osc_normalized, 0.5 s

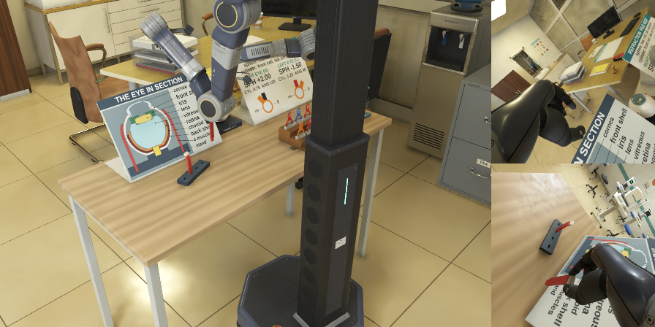R 394 148 138, 17 5 -98, -35 93 -1, 5, tips 15 32 125, 15 60 126, 7 44 65, -10 42 58, -22 41 52. L 503 229 373, 32 -20 -93, -79 49 -37, 21, tips 15 -22 125, 16 -72 126, 6 -43 74, -10 -40 66, -21 -39 59. Base. Camera -973 886 891, 71 -47 -52, -56 -83 -2

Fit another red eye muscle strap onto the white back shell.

[0.444, -0.588, 0.011, 0.001, -0.007, -0.184, 1.00, 0.000, 0.000, 0.000, 0.000, 0.000, 0.000, 0.000, 0.000, 0.000, 0.000, 0.000, 0.000, 0.000, 0.000, 0.000, 0.000, -0.004, 0.001, 0.000, 0.000, 0.000, 0.56, 0.000, 0.000, 0.000, 0.000, 0.000, 0.000, 0.000, 0.000, 0.000, 0.000, 0.000, 0.000, 0.000, 0.000, 0.000, 0.000, 0.000, 0.000]
